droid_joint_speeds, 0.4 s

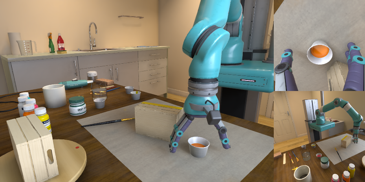R joints -11 63 71 -14 53 47, 540 94 755, 0 0 -100, 64 -77 0, 106, tips 0 -63 123, 10 61 124, -10 61 124. Torso joints 527. Camera 911 235 994, -72 -64 -27, -65 76 -3

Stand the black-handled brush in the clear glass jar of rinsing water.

[0.00, -0.14, 0.04, -0.03, 0.12, -0.01, 0.17, 0.000, 0.031, 0.001, 0.000, -0.030, 0.001, 0.000, -0.033, 0.001, 0.000]
